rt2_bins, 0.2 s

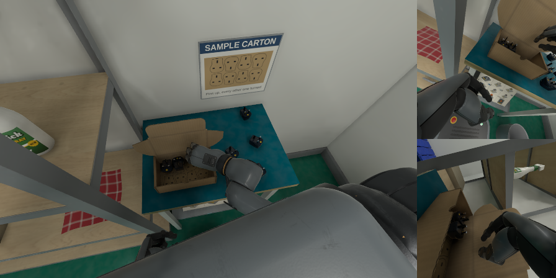R 422 -89 915, 73 4 -68, 35 84 42, 4, tips 17 31 124, 25 61 125, 6 44 75, -13 40 67. L 189 68 819, -6 -83 -55, -85 -24 47, 4, tips 17 -32 123, 25 -61 125, 6 -44 75, -13 -40 67. Base. Head -21 57. Camera 115 -25 1491, 51 -19 -84, -35 -94 0

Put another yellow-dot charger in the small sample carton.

0 127 87 140 128 123 146 243 128 128 128 128 128 128 128 128 128 128 128 128 128 128 128 128 128 128 243 128 128 128 128 128 128 128 128 128 128 128 128 128 128 128 128 128
